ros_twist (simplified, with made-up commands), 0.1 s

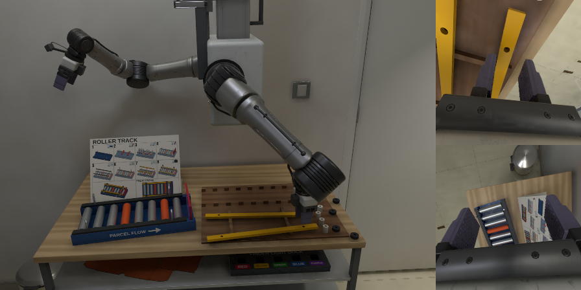R 635 -90 540, 50 0 -87, 0 -100 0, 94. L -238 184 77, 0 0 -100, -18 98 0, 35. Base. Camera 95 1270 810, -2 -93 -37, -100 4 -3

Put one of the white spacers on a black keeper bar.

right_twist: {linear: {x: 0.000, y: 0.000, z: 0.000}, angular: {x: 0.00, y: 0.00, z: 0.00}}
right_gripper: {position: 0.094}
left_twist: {linear: {x: -0.187, y: 0.006, z: -0.031}, angular: {x: 0.00, y: 0.00, z: 0.00}}
left_gripper: {position: 0.035}
cmd_vel: {linear: {x: 0.000, y: 0.000}, angular: {z: 0.00}}
